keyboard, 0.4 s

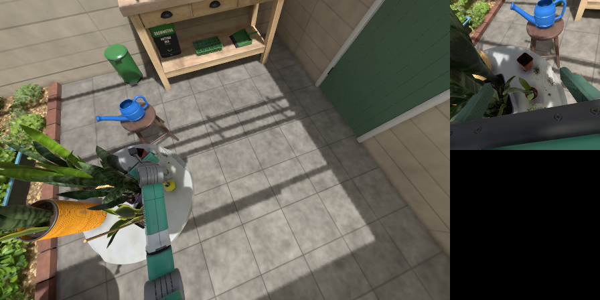R -395 673 215, -59 65 49, 64 0 77, 110. Camera 1529, 0 93 36, 100 0 0

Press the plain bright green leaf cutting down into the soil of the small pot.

> d24 f2 s19 e15
